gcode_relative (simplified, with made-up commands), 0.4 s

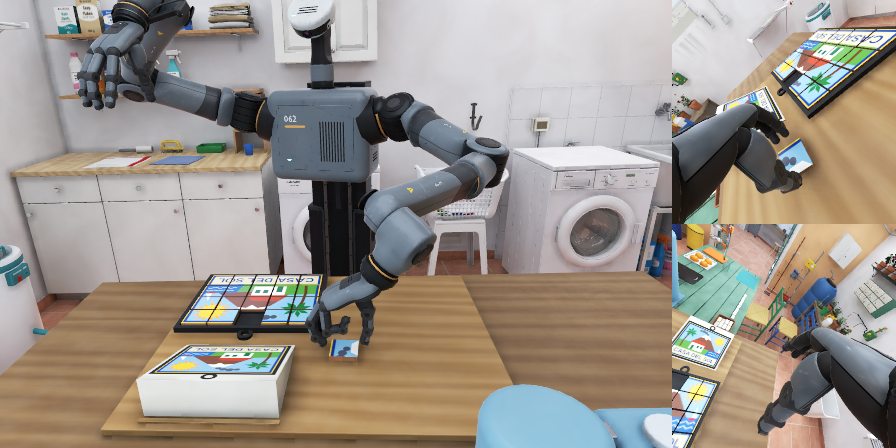R 562 -201 453, 0 0 -100, 100 0 0, 96, tips 17 -13 122, 29 106 123, 6 107 125, -18 107 121. L 612 213 47, 0 -1 -100, -20 98 -1, 57, tips 16 -10 124, 27 -84 125, 6 -83 124, -13 -41 66. Base. Camera 1251 410 497, -90 -29 -34, -29 96 -3

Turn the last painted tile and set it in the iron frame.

T1 G91 G1 X0.0 Y1.4 Z-0.2
T2 G91 G1 X0.1 Y0.0 Z-5.2 A0.0 B0.0 C0.0 S56.8
